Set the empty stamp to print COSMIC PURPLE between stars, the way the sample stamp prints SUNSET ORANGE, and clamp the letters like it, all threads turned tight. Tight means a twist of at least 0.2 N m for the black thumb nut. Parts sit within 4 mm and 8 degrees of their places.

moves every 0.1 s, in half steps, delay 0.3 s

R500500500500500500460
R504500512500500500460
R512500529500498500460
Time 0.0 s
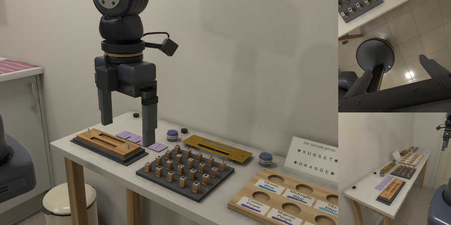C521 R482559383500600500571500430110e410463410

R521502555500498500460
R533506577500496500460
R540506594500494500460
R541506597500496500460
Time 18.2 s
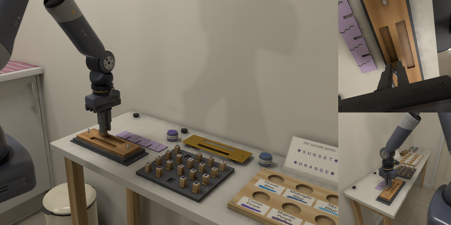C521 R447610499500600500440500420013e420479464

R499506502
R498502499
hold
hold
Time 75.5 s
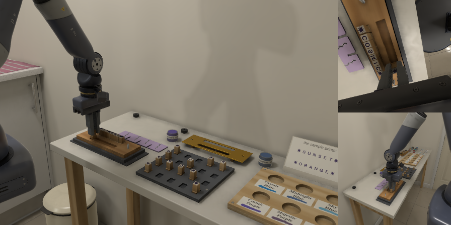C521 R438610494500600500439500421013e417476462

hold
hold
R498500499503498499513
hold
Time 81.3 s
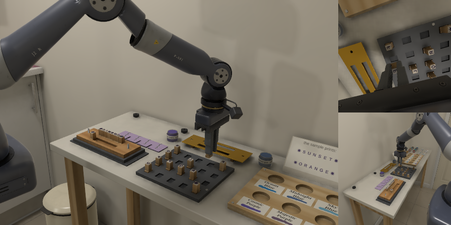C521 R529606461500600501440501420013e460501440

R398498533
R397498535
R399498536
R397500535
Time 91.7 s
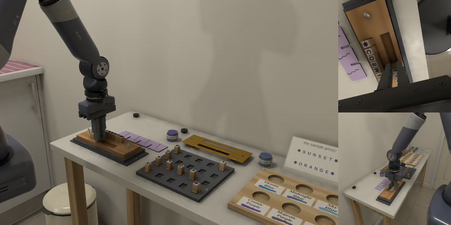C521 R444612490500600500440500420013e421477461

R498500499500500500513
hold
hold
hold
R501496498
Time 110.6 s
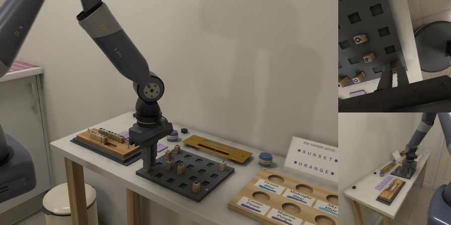C521 R487615451500600500440500420013e445483437

R439462558
R428488568
R425498573
R425500573
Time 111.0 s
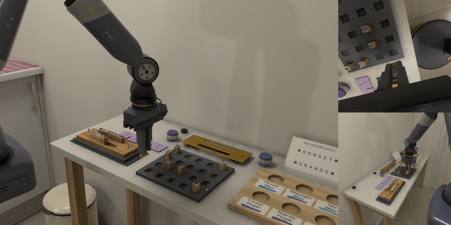C521 R482603455500600500440500420013e435476438

R428500568
R433502564
R446512553
R462524535
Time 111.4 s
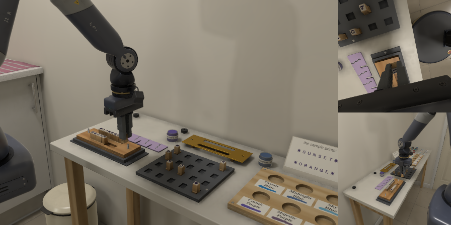C521 R466602471500600500440500420013e426473445

R481530518
R493530507
R498520499
R499506497
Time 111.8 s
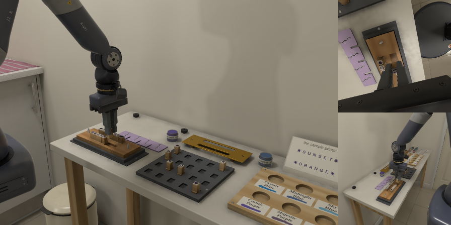C521 R454604482500600500440500420013e422473452

hold
hold
hold
R497502501
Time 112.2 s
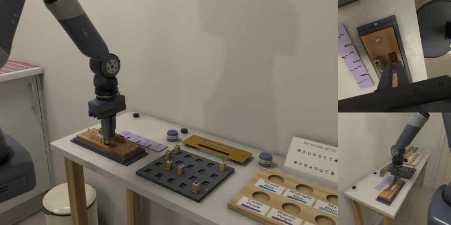C521 R453609483500600500440500420013e424475455

R495506504
R495508504
R496508502
R498510499
R498510499
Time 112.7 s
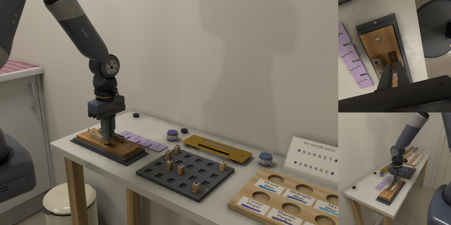C521 R453610484500600500440500420013e424476456

R497510501
R496508502
hold
hold
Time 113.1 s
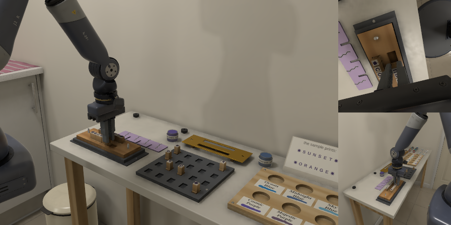C521 R452612484500600500440500420013e425477457

R498500499501500498513
hold
hold
R501498498
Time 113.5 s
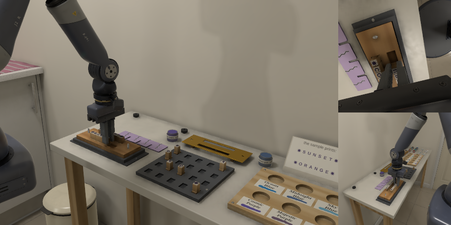C521 R452613484500600500440500420013e426478458

R501494498
R501480498
R504466493
R524456482
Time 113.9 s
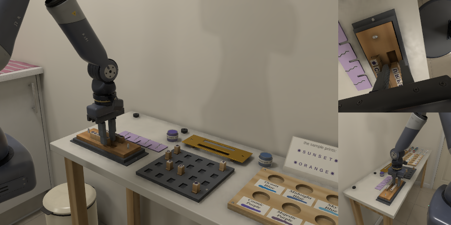C521 R452613484501600500440501420026e425478458

R548458467
R569474457
R582490449
R583500447
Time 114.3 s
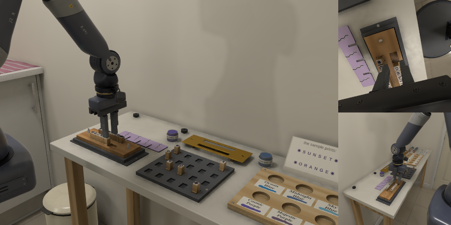C521 R455605482501600500440501420026e423474453

R583500447
R584500446
R583500447
R582500449
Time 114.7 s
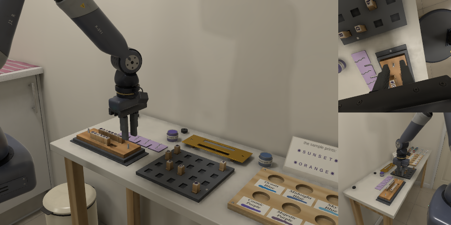C521 R473603471500600501440501420026e429475446

R582500449
R568508456
R551520467
R532538481
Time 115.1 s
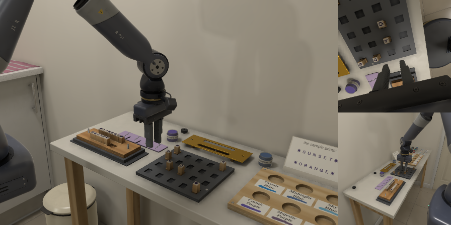C521 R492603460500600501440501420026e439479441

R514550490
R503546495
R499536497500500500500
R500518500
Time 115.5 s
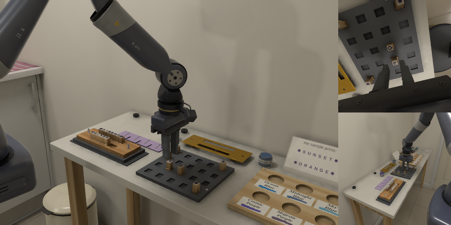C521 R502610454500600501440501420026e448485438

R499504502
hold
hold
R498498499500500500481
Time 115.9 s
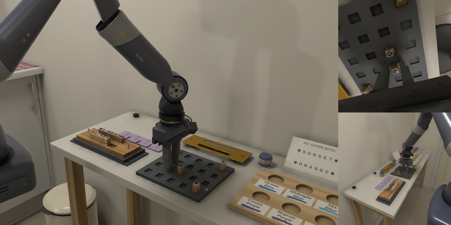C521 R502616454500600501440501420026e452490438

hold
hold
hold
hold
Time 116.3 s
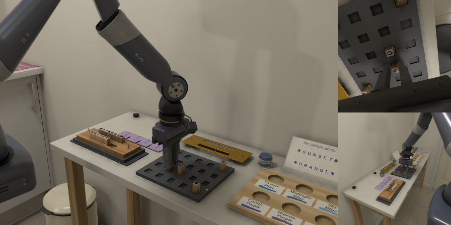C521 R502616454500600501440501420017e452490439

hold
R498492499
R498474499
R494454501
R478438512
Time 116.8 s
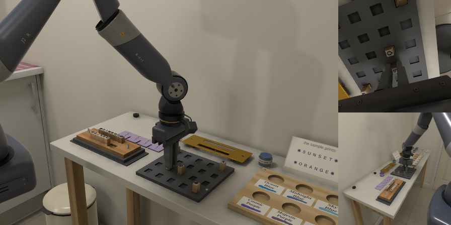C521 R502616454500600501440501420013e452490439

R456436526
R434458538
R420486545
R413498550
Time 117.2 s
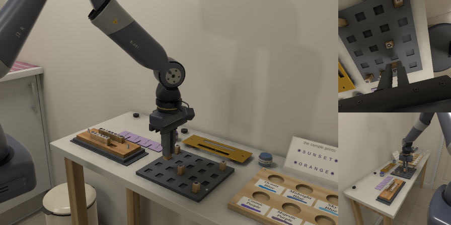C521 R499605456500600501440501420013e446484438

R412498552
R412498552
R416500550
R420500545
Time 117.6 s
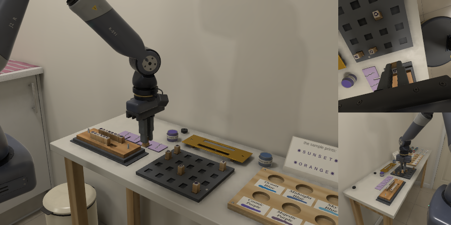C521 R481602466501600500440501420013e435477442

R427502540
R442512533
R461524522
R479532513
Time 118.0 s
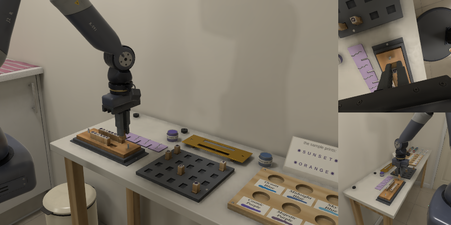C521 R466602475501600500440500420013e426473447

R492530504
R498516499
R499504497
hold
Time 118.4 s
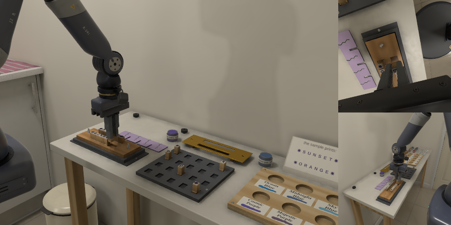C521 R456607481500600500440500420013e424474452

hold
R500500500
R497502501
R493506503
R493508503
R496508502
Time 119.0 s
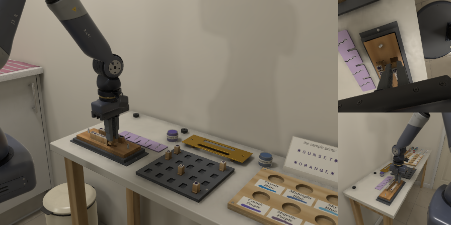C521 R456609481500600500440500420013e426476454

R498508499
R498510499
R497510501
R497508501
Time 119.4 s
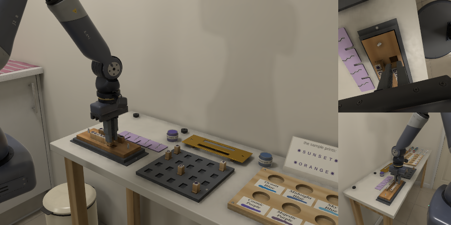C521 R455610482500600500440500420013e426476455

hold
hold
R498500499500500500513
hold
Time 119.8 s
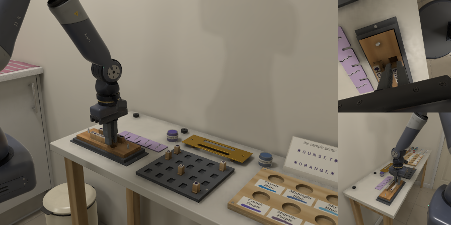C521 R455613482500600500440500420013e427478456

hold
R501500498
R501496498
R501480498
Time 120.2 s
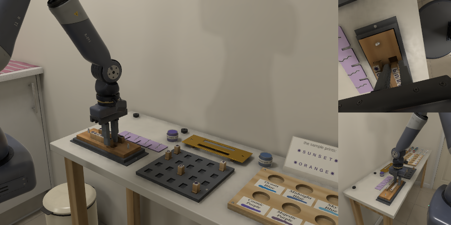C521 R454613482500600500440500420025e427478456

R504462493
R526454476
R548460457
R565478442
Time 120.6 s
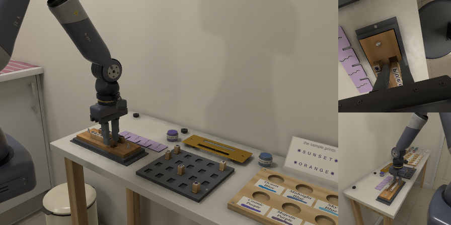C521 R455611482500600500440500420026e426477456

R573494434
R578500430
R577500431
R577498431
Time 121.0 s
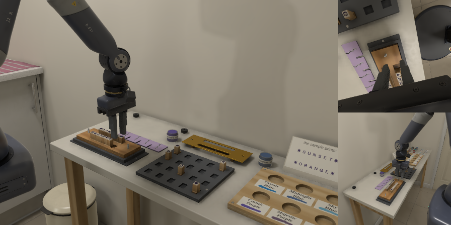C521 R464603474500600501440501420026e426473447

R574500432
R577500431
R576500433
R577498431
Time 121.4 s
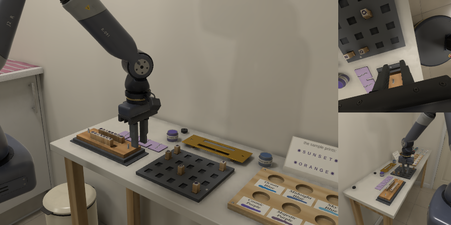C521 R481603459500600501440501420026e435476439

R576500433
R577500431
R576500433
R565506442
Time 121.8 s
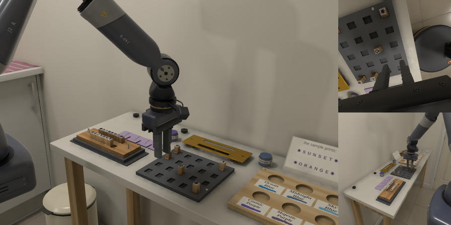C521 R498603445500600501440501420026e444481432

R549516456
R531536472
R517550485
R505550496
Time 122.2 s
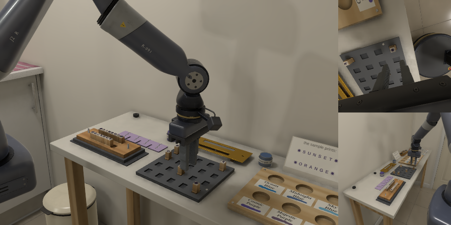C521 R514604430500600501440501420026e452488425

R498538499
R497520501
hold
hold
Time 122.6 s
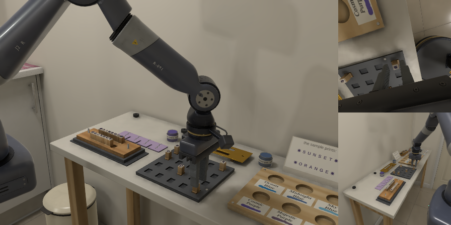C521 R519612427500600501440500420026e459495423

R498498499500500500481
hold
hold
hold
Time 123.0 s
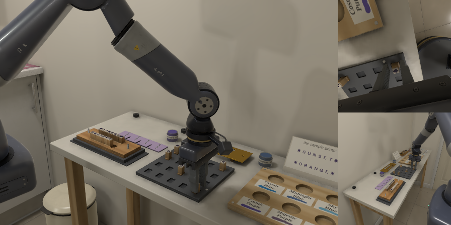C521 R519616427500600501440501420026e460496423

hold
R497498501
R497496501
R497480501
